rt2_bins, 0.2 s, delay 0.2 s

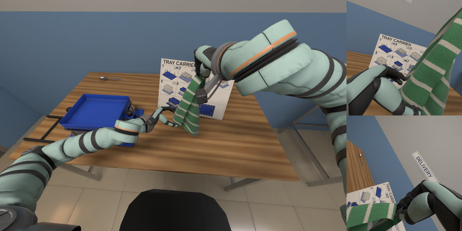R 458 -48 391, 50 0 -86, 78 42 45, 0, tips 12 27 104, 17 38 104, 3 36 104. L 435 21 196, 12 -88 -47, -99 -14 0, 62, tips 12 -2 104, 18 -76 105, 3 -77 105. Base. Head 4 44. Camera 140 6 581, 62 5 -78, 7 -100 -1

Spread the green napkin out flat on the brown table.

0 128 128 128 128 128 128 255 128 128 128 128 128 128 128 128 128 128 128 128 128 128 128 58 128 128 128 128 128 128 128 128 128 128 128 128 128 128
